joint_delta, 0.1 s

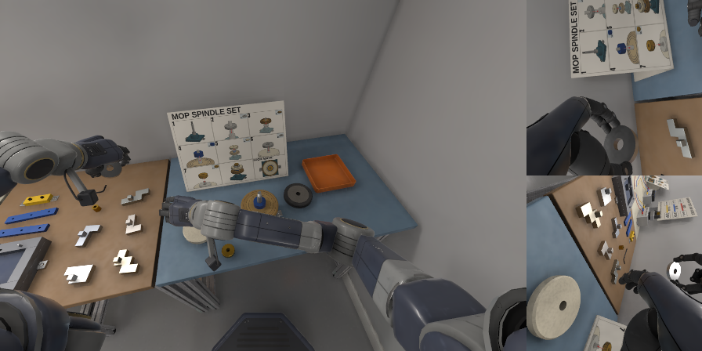R joints -7 47 -71 94 16 -62 -19, 417 208 122, 66 5 -75, -8 100 0, 96, tips 15 -25 116, 22 119 116, 4 119 117, -13 120 114, -27 113 96. L joints 89 99 -93 107 71 -42 -19, 494 437 232, 31 54 -78, -82 57 7, 48, tips 16 -16 125, 23 -79 126, 6 -78 125, -10 -43 56, -22 -42 51. Torso joints 627. Base. Head 0 49. Camera 112 3 635, 66 0 -75, 0 -100 0

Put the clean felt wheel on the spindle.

R500460480462457559504500t500500500i500500500m500500500r500500500l499503497 L500500500500500500500485t500479496i499509499m500512497r500500500l501501500 E500500
